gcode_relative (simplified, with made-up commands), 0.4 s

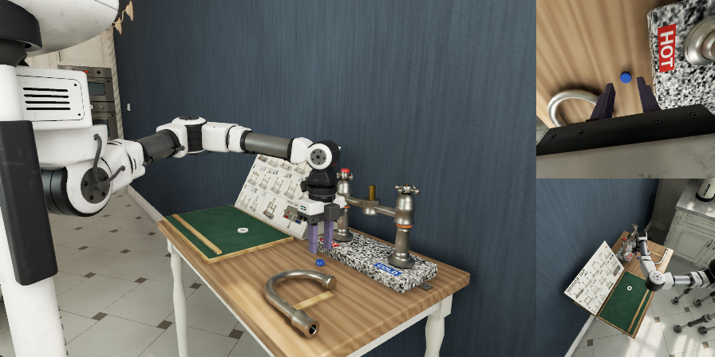R 663 -271 50, 0 1 -100, 92 -38 0, 37. Base. Camera -14 -577 372, 81 55 -20, 56 -83 -1

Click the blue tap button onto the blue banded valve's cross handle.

G91 G1 X0.1 Y-0.2 Z-23.4
